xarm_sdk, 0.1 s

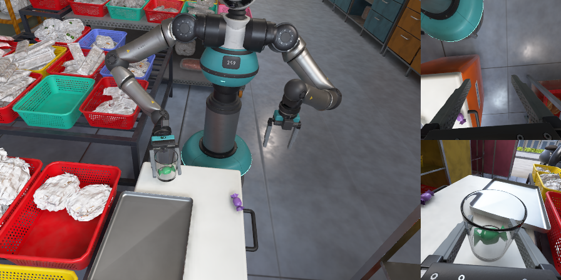R 407 -190 131, 90 26 -36, 28 -96 0, 73. L 278 196 196, 0 0 -100, -1 100 0, 80. Camera 1062 -79 831, -77 3 -63, -4 100 9
right.set_servo_cartesian([406.6, -190.2, 131.3, 179.6, -68.7, 16.4])
right.set_gripper_position(780)
left.set_servo_cartesian([278.5, 196.4, 196.2, -179.8, 0.2, -179.6])
left.set_gripper_position(850)

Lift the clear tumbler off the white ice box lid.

right.set_servo_cartesian([426.3, -208.9, 157.7, 182.1, -68.7, 12.3])
right.set_gripper_position(674)
left.set_servo_cartesian([278.4, 196.5, 196.1, -179.8, 0.2, -179.6])
